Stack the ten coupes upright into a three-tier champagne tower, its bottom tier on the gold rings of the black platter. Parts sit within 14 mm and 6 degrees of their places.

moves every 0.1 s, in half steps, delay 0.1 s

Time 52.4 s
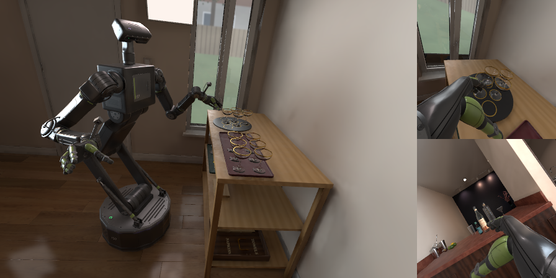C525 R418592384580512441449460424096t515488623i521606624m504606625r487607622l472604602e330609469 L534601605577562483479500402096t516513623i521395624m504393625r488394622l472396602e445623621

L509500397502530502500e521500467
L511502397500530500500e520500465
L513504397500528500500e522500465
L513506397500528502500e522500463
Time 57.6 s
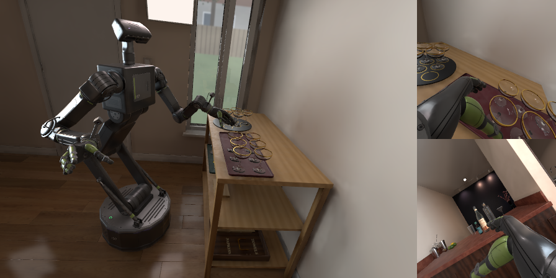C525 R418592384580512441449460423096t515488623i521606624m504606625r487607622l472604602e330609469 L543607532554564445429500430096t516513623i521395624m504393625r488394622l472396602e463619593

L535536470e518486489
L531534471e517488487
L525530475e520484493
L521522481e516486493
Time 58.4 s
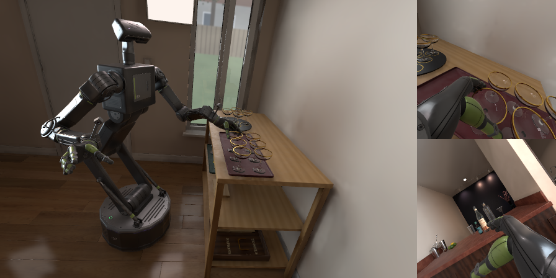C525 R419592384580512441449460423096t515488623i521606624m504606625r487607622l472604602e330609469 L553618521554564445429500430096t515512623i521396624m504394625r488395622l472396602e469614590

Li500502501m500505500r500504500l500504502e506494504
L502502504m500505500
Lm500505500r500504500l500503502
Lm500505500r500504500
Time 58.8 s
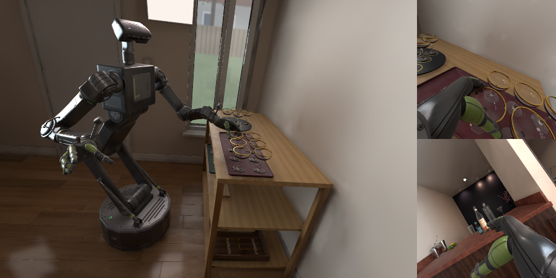C525 R419592384580512441449460423096t515488623i521606624m504606625r487607622l472604602e330609469 L553619521554564445429501430095t516510623i522399625m504402625r488400622l472401605e470613591

Lt499498501m500505500l501502501
Lm500505500r500504500l501505502
Lt499493502i499505501m500501500r500505500
Lt499485503i499510502m500503500
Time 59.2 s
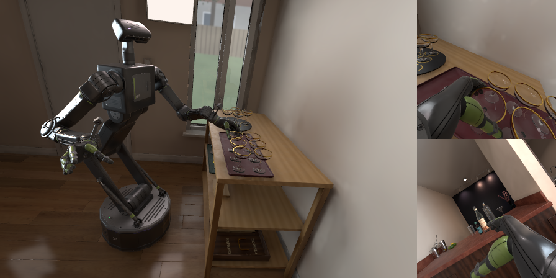C525 R419592384580512441449460423096t515488623i521606624m504606625r487607622l472604602e330609469 L554619521554564446429501430091t516509624i522400625m504406625r488404622l472404607e470613591

Lt500476503i499514502m500505500
Lt500477503i499515502m500507500
L500500500498500502500t500478502i499517502m500509500r500502500l500501501
Li499518502
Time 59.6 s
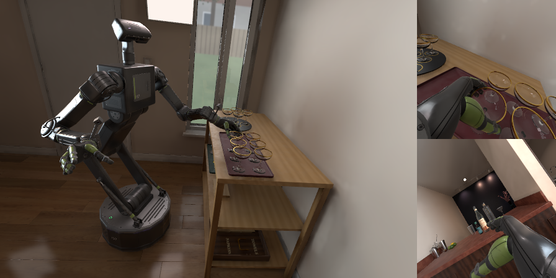C525 R418592384580512441449460423096t515488623i521606624m504606625r487607622l472604602e330609469 L553619521554564446429501430083t516502626i522401625m504407625r488408622l473407608e470613591

L500500502
L500498502t501480502
L498490504
L494478506
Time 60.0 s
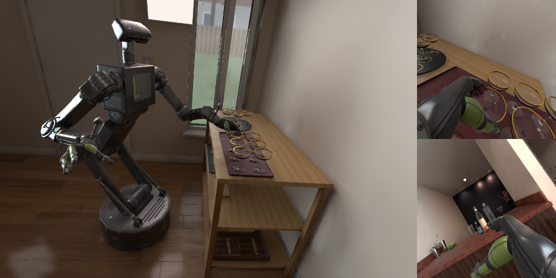C525 R419592384580512441449460423096t515488623i521606624m504606625r487607622l472604602e330609469 L553619521554564445429500430082t515502626i522402625m504407625r488410622l473410609e470613591

L489462515500498498500
L483452527
L472456549e500500542
L465464574498502500500
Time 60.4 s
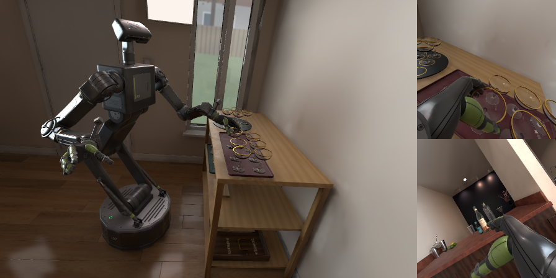C525 R419592384580512441449460423096t515488623i521606624m504606625r487607622l472604602e330609469 L551612524554564446429500429082t515502626i522402625m504407625r488410622l473410609e471612592

L460472592t502480502
L458478600500502500500
L459484604e468500598
L461488606500502500500e465492604
